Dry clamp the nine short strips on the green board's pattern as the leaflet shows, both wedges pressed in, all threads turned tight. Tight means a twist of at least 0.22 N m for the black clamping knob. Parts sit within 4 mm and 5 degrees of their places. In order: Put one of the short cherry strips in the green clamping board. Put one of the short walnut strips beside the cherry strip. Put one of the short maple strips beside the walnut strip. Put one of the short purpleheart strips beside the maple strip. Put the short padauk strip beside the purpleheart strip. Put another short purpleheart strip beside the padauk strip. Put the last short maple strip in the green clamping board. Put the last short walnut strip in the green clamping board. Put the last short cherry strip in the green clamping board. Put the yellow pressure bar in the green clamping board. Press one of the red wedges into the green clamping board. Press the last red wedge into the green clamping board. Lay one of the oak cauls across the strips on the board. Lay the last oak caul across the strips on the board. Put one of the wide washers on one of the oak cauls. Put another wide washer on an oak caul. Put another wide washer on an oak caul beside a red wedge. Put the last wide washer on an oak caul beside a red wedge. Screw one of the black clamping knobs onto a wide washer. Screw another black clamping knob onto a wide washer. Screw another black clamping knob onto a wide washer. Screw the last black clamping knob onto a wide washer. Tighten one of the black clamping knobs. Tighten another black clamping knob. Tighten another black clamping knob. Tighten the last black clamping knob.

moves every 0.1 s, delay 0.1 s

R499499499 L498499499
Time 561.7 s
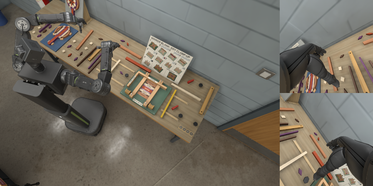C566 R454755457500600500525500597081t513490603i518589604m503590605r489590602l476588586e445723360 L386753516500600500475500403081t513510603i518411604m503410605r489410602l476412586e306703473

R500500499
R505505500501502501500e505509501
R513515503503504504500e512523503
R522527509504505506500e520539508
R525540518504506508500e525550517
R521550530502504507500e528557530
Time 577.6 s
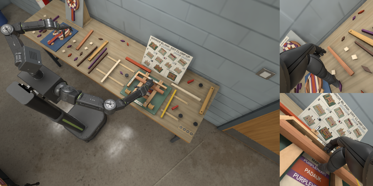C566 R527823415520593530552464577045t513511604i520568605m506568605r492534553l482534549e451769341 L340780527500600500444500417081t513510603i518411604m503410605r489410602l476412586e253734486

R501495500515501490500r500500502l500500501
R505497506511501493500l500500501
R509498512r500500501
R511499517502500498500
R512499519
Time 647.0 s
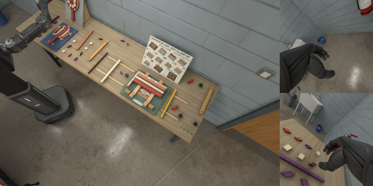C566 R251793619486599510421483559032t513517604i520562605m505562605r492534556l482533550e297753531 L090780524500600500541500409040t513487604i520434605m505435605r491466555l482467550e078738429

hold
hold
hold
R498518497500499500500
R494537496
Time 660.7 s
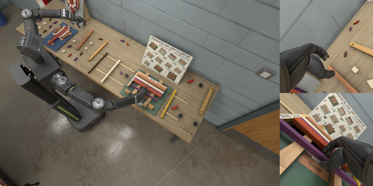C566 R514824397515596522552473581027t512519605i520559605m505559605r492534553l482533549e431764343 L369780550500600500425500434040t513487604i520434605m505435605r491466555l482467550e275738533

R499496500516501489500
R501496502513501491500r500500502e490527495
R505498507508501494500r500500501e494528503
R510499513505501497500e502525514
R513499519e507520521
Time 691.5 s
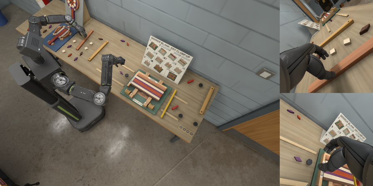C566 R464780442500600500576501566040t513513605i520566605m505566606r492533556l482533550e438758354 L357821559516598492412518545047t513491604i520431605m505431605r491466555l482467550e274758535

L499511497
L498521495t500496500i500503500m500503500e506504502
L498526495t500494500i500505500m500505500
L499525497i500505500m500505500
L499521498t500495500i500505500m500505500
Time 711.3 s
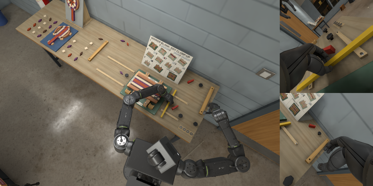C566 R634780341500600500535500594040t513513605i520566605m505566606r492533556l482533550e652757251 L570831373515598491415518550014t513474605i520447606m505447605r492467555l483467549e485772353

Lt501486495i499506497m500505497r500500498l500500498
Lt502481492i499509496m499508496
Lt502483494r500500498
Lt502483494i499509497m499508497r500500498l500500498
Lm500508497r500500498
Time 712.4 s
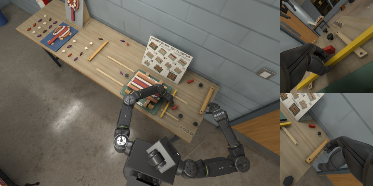C566 R634780341500600500535501594040t513513605i520566605m505566606r492533556l482533550e652757251 L570831373515598491415518550011t513472604i520448604m505448604r492467549l483466544e485772353

L498454500r500499499l500499499
L498445499500499501500e493469506
L497447499501497503500e493465505
L496455498502492507500
L494468498504488511500r499499499l500499500
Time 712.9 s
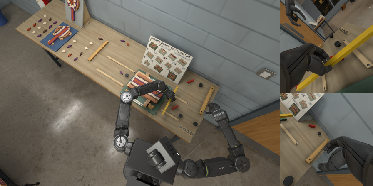C566 R633780341500600500535501594040t513513605i520566605m505566606r492533556l482533550e652757251 L570812373513599493414515548011t513472604i520448605m505448604r492466548l482465543e481762355

L493482499505485514500
L493492499505483515500
L494497499506483515500
L493499499506482515500
L492499499506482514500e511468495
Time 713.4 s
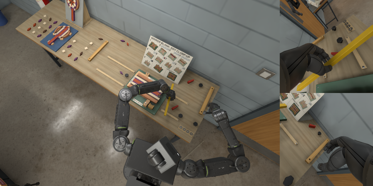C566 R634780341500600500535501594040t513513605i520566605m505566606r492533556l482533550e652757251 L567806373491600502403491524011t513472604i520448605m505448604r491465547l482464543e481745355

L491499499506481511500e508469494
L490498499506479508500
L489498499507479502500
L489498500507479496500
L488499500506481491500
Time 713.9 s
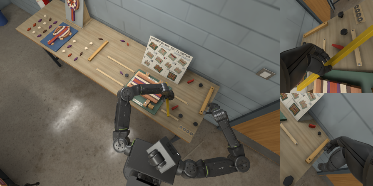C566 R634780341500600500535501594040t513513605i520566605m505566606r492533556l482533550e652757251 L563806374481598507402481492011t513472604i520448605m505448604r491465547l482464543e481732352

L488499499506482486500e476492498
L489499498506484483500t503482493m500507498r500499499e469504501
L489499498506486481500e465512502
L490500498505487481500e465521503
L490500498505488481500
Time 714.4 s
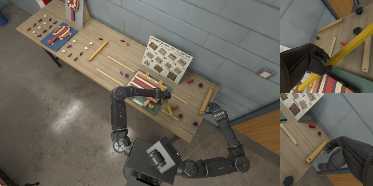C566 R633780341500600500535501594040t513513605i520566605m505566606r492533556l482533550e652757251 L559806374502599513405506468011t513472604i520448605m506448605r491464547l482464543e468733352

L491500498505488481500
L490500499506487480500
L490500499506487480500
L490501499507487480500
L490501500507487480500
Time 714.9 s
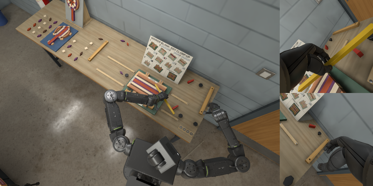C566 R633780341500600500535501594040t513513605i520566605m505566606r492533556l482533550e652757251 L556806373526594523419535453011t513472604i520448605m506448605r491464547l482464543e453752351

L490501500507486480500
L492500500505489483500
L495500499
hold
L499500500501499499500
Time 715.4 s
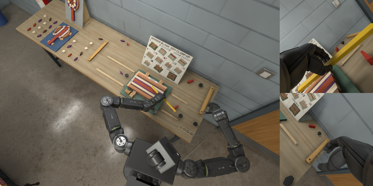C566 R633780341500600500535500594040t513513605i520566605m505566606r492533556l482533550e652757251 L554806374541585534434553446011t513472604i520448605m506448605r491464547l482464543e446766348

hold
hold
L499499499
B501501505
B502505518
B504511535
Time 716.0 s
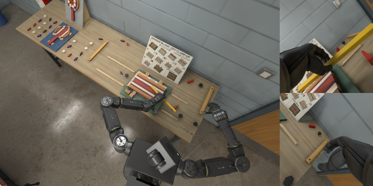C566 R633780342500600500534500594040t513513605i520566605m505566606r492533556l482533550e652757252 L553806374541585534435553446011t513472604i520448605m506448605r491464547l482464543e446766348

B506515550
B508518559
B508519562
B507517556
Lt501483493 B505513544
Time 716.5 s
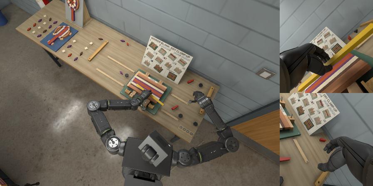C566 R603780369500600499515501599040t513513605i520566605m505566606r492533556l482533550e639757287 L518806385533585542447553434011t513472604i520448605m506448605r491464547l482464543e416766335

B503508527
hold
hold
hold
hold
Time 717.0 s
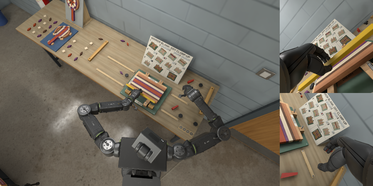C566 R593780376500600500508500600040t513513605i520566605m505566606r492533556l482533550e635757294 L507806386530585544452553430011t513472603i520448605m506448605r491464547l482464543e411766331

hold
hold
hold
hold
L502514499499498503500
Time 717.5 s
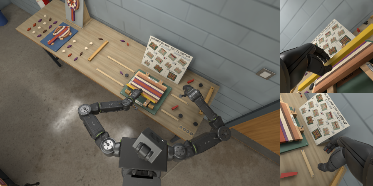C566 R592780376500600499508501600040t513513605i520566605m505566606r492533556l482533550e635757294 L507806386530585544452553430011t513472603i520448605m506448605r491464547l482464543e411766332

L504529500497497506500
L504536500497497506500
L502532499
L500524498
L499517498e504509500
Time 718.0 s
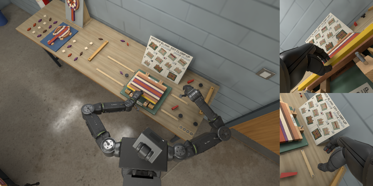C566 R593780376500600499508501600040t513513605i520566605m505566606r492533556l482533550e635757294 L508817386524588542451548427011t513472603i520448605m506448605r491464547l482464543e414771333

L499512498e504505501
L499510499t501487496i499507498m499505498
L499507499t500496499i500502500m500502500
Lt500501500i500499500m500499500
Lt500501500
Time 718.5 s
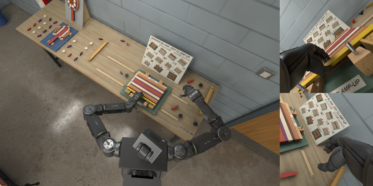C566 R593780376500600499508501600040t513513605i520566605m505566606r492533556l482533550e635757294 L508823386524588542451548427013t513473604i520448605m505447605r491464547l482464543e415774333

Lt500501500i500498500m500498500
Lt500502500i500497500m500497500
hold
Li500496500
L500499500t500502500i500495501m500498500
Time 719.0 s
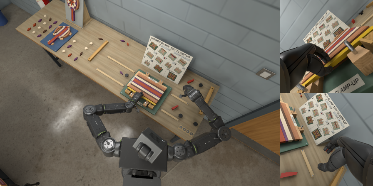C566 R593780376500600500508500600040t513513605i520566605m505566606r492533556l482533550e635757294 L508823386524588542451548427017t513475604i520446604m505444605r491464547l482464543e415774333

L502498505501502497500t500508500i500487501m500492500r500500501l500500502
L505497509501503495500t500510500i500483500m500491500r500502505l501502504
L505497510501503495500i500488500r500501504l501503504
L504498508t500505500i500499500r500501505l500502504
L503498504r500501504l500500502
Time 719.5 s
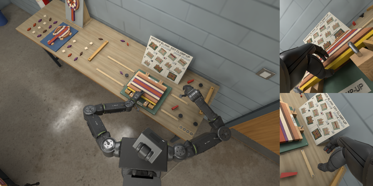C566 R593780376500600499508501600040t513513605i520566605m505566606r492533556l482533550e635757294 L510822388528586542451551429039t512484604i520431605m506436605r492466551l482466546e416775333

Li500503500r500501504l500500502
Lr500500502
Ll500500501
Ll500500501
R500501501500499499500t500502500i500498501m500498500 L499500498t501499500
R507506513501496493500t500505499i500498500m500497499r500500499e497495508 L496500495t501499501
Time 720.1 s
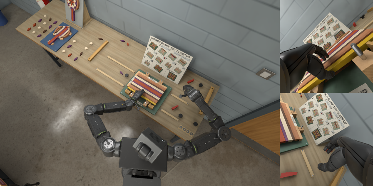C566 R593780376500600500508500600040t513513605i520566605m505566606r492533556l482533550e635757294 L511822390529586542451552430041t512488604i520434605m506435605r492466555l482467550e417775334

R514513527502493487500t500501500m500498500e495492513 L494498491
R520517537503490483500e492494518 L492488490
R522519541504489481500 L493476491
R523520542504489480500 L494462493
R523520542505488480500 L494454495499499500500e491468501
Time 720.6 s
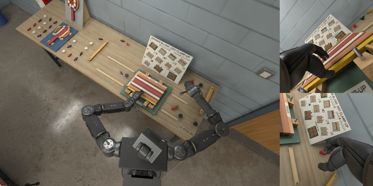C566 R602787391522597504494497600037t513514605i520564605m505564606r492533555l482533550e631756301 L508815386529586542451552430040t513487605i520434605m506435605r492466555l482467550e413771332

R523520541504488480500 L484453498496496501500
R523520541505488480500 L470457500493493503500
R523521541505489479500 L456464501489489504500
R522521541505489479500 L447470501487487505500
R522523541504488479500 L443474501485486505500
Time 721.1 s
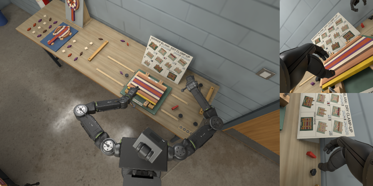C566 R612795408546588513478496598037t513514605i520564605m505564606r492533555l482533550e627759309 L497799386523590537457544421040t513487605i520434605m506435605r492466555l482467550e407759329

R522526540504488480500 L441476501485485506500e478470474
R520534535504490483500 L441476501484485506500
R516542528504492486500 L441475501484485506500
R511549518503494490500 L441475501484485505500
R505549509 L440475502485485505500
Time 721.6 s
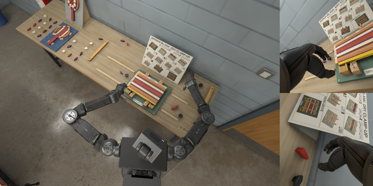C566 R622811425564572525463500593037t513514605i520564605m505564606r492533555l482533550e616767319 L469788387508598517475519405040t513487605i520434605m506435605r492466555l482467550e395746315

R502535502 L440476502485485506500
R500518499 L443477501485486506500
L460484500489490504500
hold
L493497500
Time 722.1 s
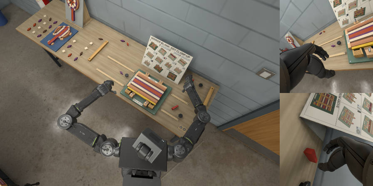C566 R622820425565571527462500592037t513514605i520564605m505564606r492533555l482533550e614772320 L449780387501600500491500400040t513487605i520434605m506435605r492466555l482467550e392744310

hold
hold
hold
R499499499
R499505499
R499515500500499500500
